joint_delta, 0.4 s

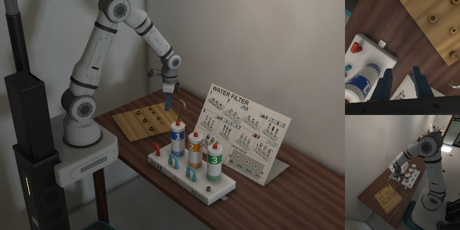R joints 10 21 123 -1 40 41, 461 -72 204, -8 0 -100, 76 64 -6, 33. Torso joints 538. Base. Camera -796 -1515 1375, 56 63 -54, 75 -67 0

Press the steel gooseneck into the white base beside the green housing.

R468535440515512685500 B500500500
